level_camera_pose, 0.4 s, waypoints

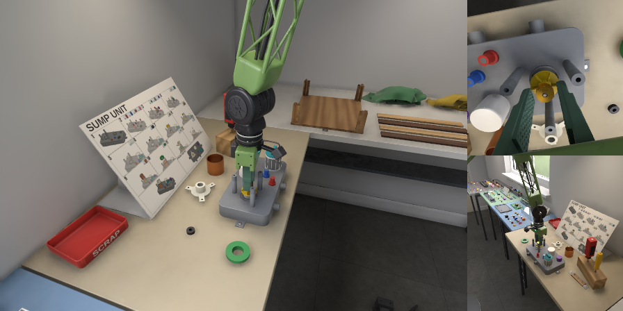R 34 470 590, 0 100 0, -25 0 -97, 32. Camera 546, -1 53 85, 100 2 0
R508617397500600500475500403032

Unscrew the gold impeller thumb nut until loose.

R508617397500600500476500403011
